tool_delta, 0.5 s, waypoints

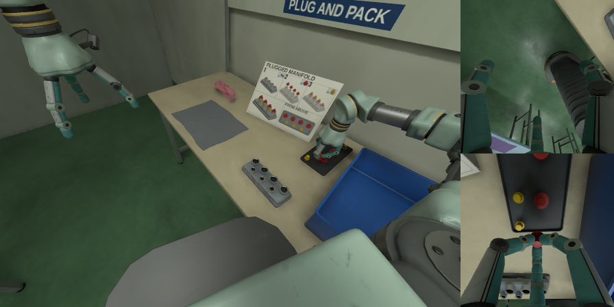R 384 519 457, 0 100 0, 9 0 -100, 9, tips 0 -13 145, 11 6 145, -11 6 145. L -316 217 333, 0 100 0, 94 0 34, 142, tips 0 82 147, 71 -41 147, -71 -41 147. Base. Head -20 48. Camera 602, 0 75 67, 100 0 0

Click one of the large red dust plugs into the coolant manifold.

R390515472500500500491t500509495i488493493m512493493 L500500500500500500500 B500500500
